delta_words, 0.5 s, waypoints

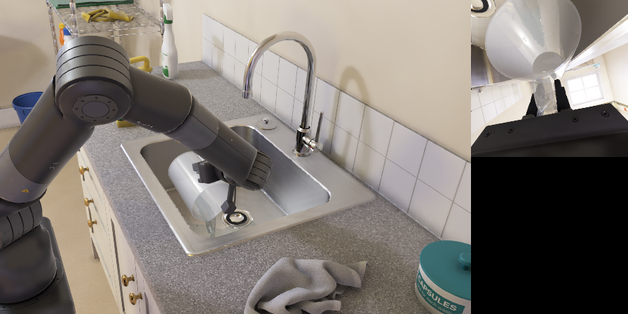R -62 601 976, -51 43 75, -83 -1 -56, 22. Camera 830, 2 51 86, 100 -3 0

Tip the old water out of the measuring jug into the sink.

R right 2 up 2 near 4 tipaway 2 ccw 1 tipleft 1 close 21
